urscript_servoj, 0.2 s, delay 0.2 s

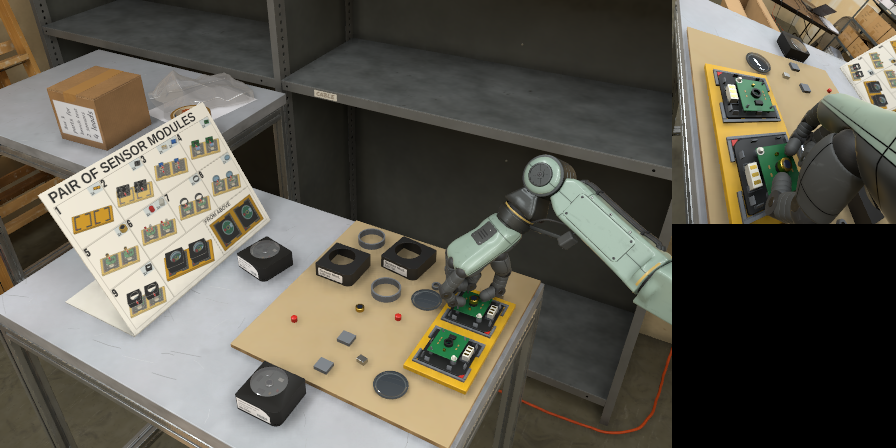R joints 39 7 98 35 -92 -68, 502 -187 38, 0 -1 -100, 83 56 0, 13, tips 22 35 129, 23 82 131, 8 52 89, -13 49 78. Torso joints 832. Base. Camera 416 696 829, 30 -76 -58, -94 -34 -3
servoj([0.6858, 0.1218, 1.7072, 0.6114, -1.6023, -1.1878])
rq_move(227)
set_thumb([0.022, 0.035, 0.129])
set_index([0.023, 0.082, 0.131])
set_middle([0.008, 0.052, 0.089])
set_ring([-0.013, 0.049, 0.078])
set_torso([0.832])
set_base([0.000, 0.000, 0.0000])

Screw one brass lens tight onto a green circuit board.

servoj([0.6903, 0.1771, 1.6386, 0.6509, -1.6960, -1.3263])
rq_move(255)
set_thumb([0.024, 0.051, 0.122])
set_index([0.025, 0.065, 0.124])
set_middle([0.008, 0.053, 0.086])
set_ring([-0.013, 0.048, 0.076])
set_base([0.000, 0.000, 0.0005])
